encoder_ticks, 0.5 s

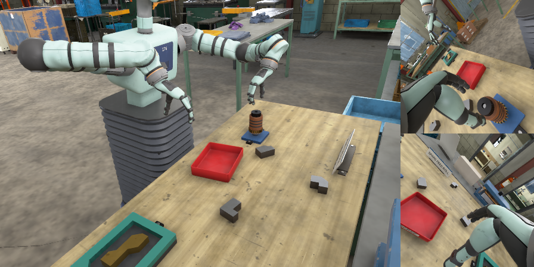R joints 100 103 -84 133 -125 71 -140, 451 -308 225, 0 0 -100, 100 0 0, 81, tips 13 -10 103, 18 89 104, 3 90 105. L joints 77 34 -41 73 128 -103 -17, 551 44 168, -1 1 -100, 15 99 0, 58, tips 13 -4 105, 18 -75 105, 4 -75 105. Torso joints 213. Base. Camera 969 -909 594, -52 71 -48, 83 56 -6
3189,3225,1088,3557,622,2853,457,81,13,-10,103,18,89,104,3,90,105,2922,2432,1585,2882,3500,873,1851,58,13,-4,105,18,-75,105,4,-75,105,213,0,0,2048

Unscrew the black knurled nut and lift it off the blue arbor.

3189,3225,1088,3557,624,2851,456,81,13,-10,103,18,89,104,3,90,105,2906,2415,1585,2873,3464,896,1831,59,13,-4,105,18,-75,105,4,-75,105,213,0,0,2048
